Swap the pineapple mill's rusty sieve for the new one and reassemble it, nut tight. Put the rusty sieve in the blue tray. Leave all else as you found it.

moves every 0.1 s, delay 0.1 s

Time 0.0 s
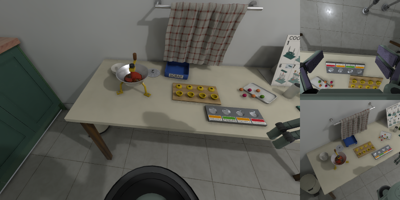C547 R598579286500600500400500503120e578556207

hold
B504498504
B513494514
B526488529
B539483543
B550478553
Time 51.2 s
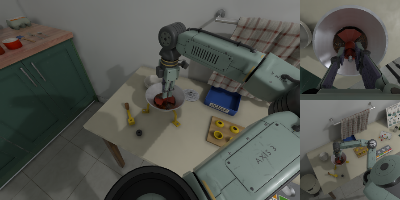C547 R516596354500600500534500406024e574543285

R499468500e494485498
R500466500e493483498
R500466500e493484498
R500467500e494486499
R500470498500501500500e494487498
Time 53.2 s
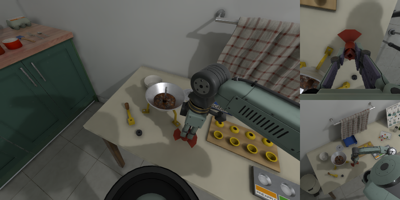C547 R534608309500600500464500407024e585551235

R500520500500506500500e502506500
R500510500
hold
hold
hold
R500505500
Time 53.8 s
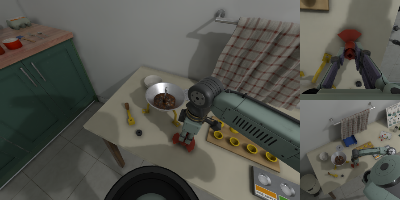C547 R535616309500600500457500410024e586554235

R500510500
R500510500
R500505500500500500514
hold
hold
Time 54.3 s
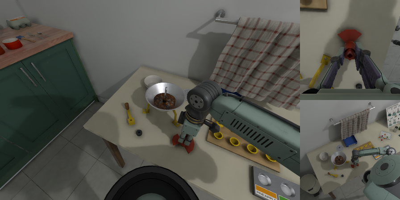C547 R535619309500600500457500410025e586556235

hold
hold
hold
R500484500
R500468500500501500494
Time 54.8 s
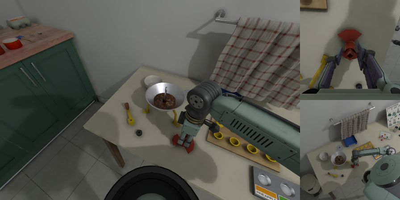C547 R535619309500600500457500410038e586556235

R499457502500507500500e494476498
R498455505500513500500e492470502
R495453512500517500500e491467510
R492454519500517500500e491469520
R488460528500518500500e495481536
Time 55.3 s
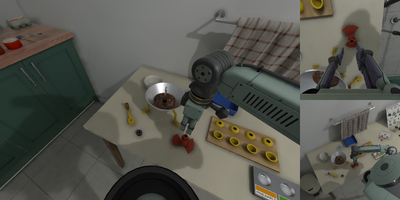C547 R533596312500600500441500419032e583544236

R485467536500518500500e495487546
R482476542500518501500e495494554
R481483546500518500500e490491554
R481491547500518500500e489496554
R480495547500517500500e487500553
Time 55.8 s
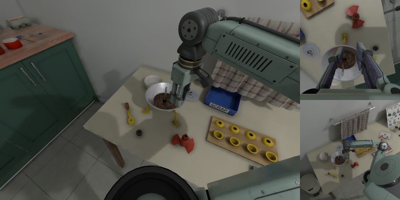C547 R525582332500600500419500441032e580536259

R481500544501516500500
R484503540501515500500
R488507530501512500500e489504529
R491511522501509500500e496515524
R496519511
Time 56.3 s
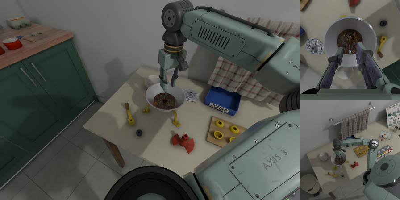C547 R517583352500600499407500464032e572536281

R499526504
R500532500
R500535500
R500535500e505515500
R500531500e504512500
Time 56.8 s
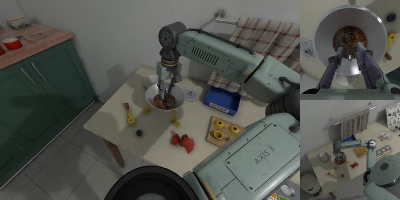C547 R516598354500600500406500466032e574545286

R500523500e503509500
R500515500500500500477
R500508500
hold
hold
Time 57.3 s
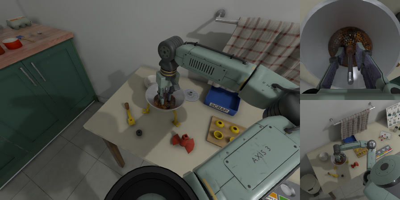C547 R516607354500600500406500466025e575549286

hold
hold
hold
hold
R500491500
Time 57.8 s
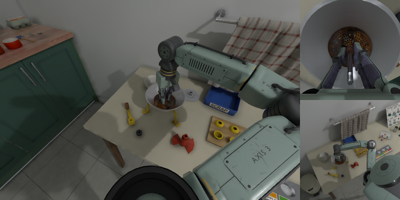C547 R516607354500600500406500466019e575549286

R500481500
R500470500
R501466500e496483497
R500463500e495481497
R500464500e494483498
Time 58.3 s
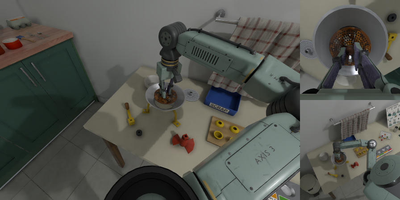C547 R516595354500600500406500466018e574545285

R500466500e494486499
R502470500500501500500e495487498
R510479499500503500500e500491493
R521486498500505500500e504495487
R536492497500508500500e510500479
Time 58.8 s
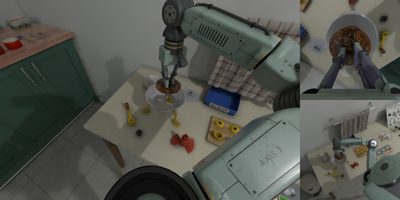C547 R519580354500600500405500469018e572538284

R549495495500510500500e513504475
R556499494500511500500e514506472
R555504495500511500500e512506474
R555510495500512499500e511508476
R554517495500512499500e511511479
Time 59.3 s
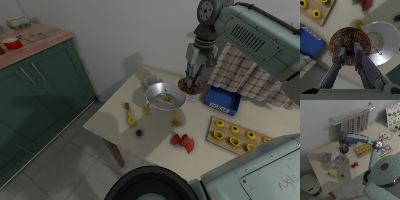C547 R544579351499600500401500486018e578540271

R547528496500511500500e511516482
R541537497500511500500e510518485
R532545497500512499500e509521487
R526548498500512499500e508522491
R526549503500512499500e507524495
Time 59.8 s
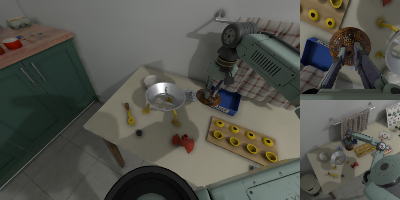C547 R566597349500600500400500508018e583548262

R529544510500511500500e504521504
R535533519500511500500e501518512
R540521527501511499500e498513522
R543510533501512499500e494508529
R542503534501511499500e491505534
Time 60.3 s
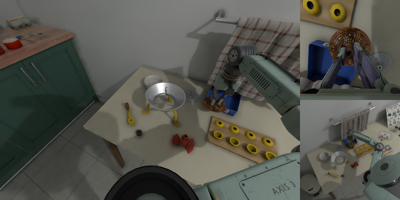C547 R584616358500600499404500528018e585559266

R538499531501510499500e489502534
R531498525500508499500e488501530
R523498518501506499500e491501524
R514498512501503499500
R507498507
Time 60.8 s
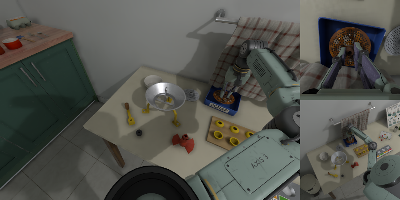C547 R600616371500600500409500542018e580561283

hold
R500499501500500500500
hold
hold
hold
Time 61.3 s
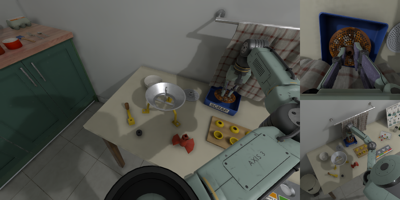C547 R601615372500600500410500543018e579561285

hold
hold
hold
hold
hold
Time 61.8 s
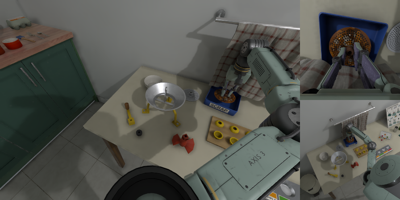C547 R601615372500600500410500543018e579561285

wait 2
R500511500
R500523500
R500529500
R500526500
R500516500
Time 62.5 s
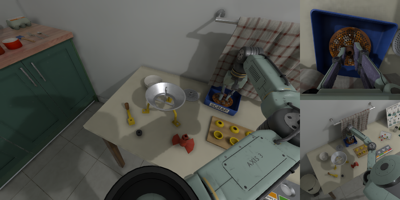C547 R601624372500600500410500543018e579565284

R500507499500500500514
R500501500
hold
hold
hold
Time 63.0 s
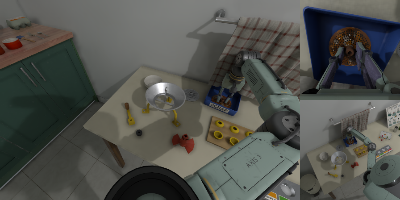C547 R601627372500600500410500543033e580567284

hold
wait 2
R500490500e499491500
R499480500
R494472499
R486473498
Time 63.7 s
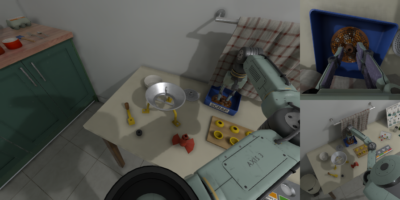C547 R601622372500600500410500543033e579564284

R472481496
R459492496e503490489
R450497500
R446497505
R445496510
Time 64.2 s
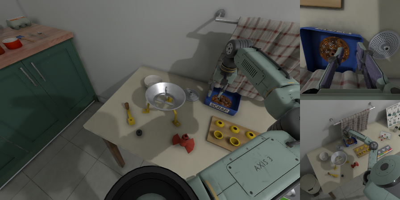C547 R582615371501600500410500543033e580559281

R447496512e492495515
R453497511e491494517
R463500509e493498513
R474507507e495503511
R482516505e497507508
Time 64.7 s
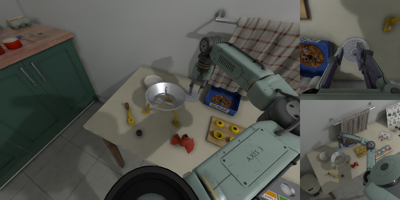C547 R558614376500600500410500543033e577557287

R492518502
R496516501
R500509500
hold
hold
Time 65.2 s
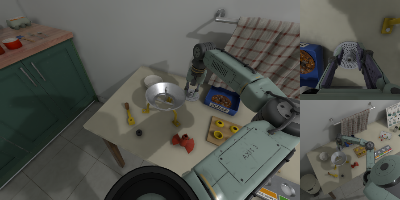C547 R555621377500600500410500543033e576561290

hold
R505501509
R510502518
R511506522
R509510519
R506515512e495507508
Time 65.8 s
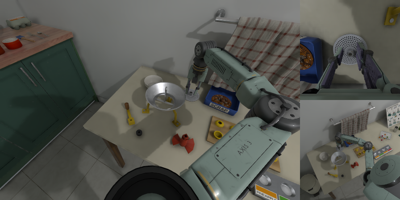C547 R558622383500600500410500543033e574562294

R503517504501501500477e499505504
R500512500
R500505500
R500501500
hold
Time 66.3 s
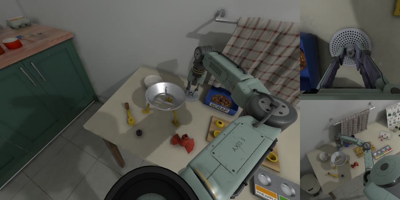C547 R560628386500600500410500543022e572565296

hold
hold
hold
R500495500
R499489499499499500500
